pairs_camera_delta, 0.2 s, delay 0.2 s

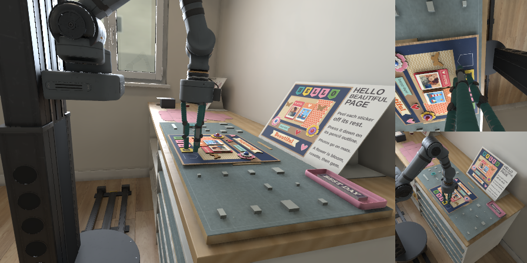R -14 43 661, -7 97 24, -62 15 -77, 28. Base. Camera 251, 7 -97 -25

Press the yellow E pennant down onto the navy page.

position x=+0 y=+9 z=+2 rotation rx=-0.1 ry=+0.0 rz=-0.1 | base forward=+0 left=+0 turn_left=+0.0
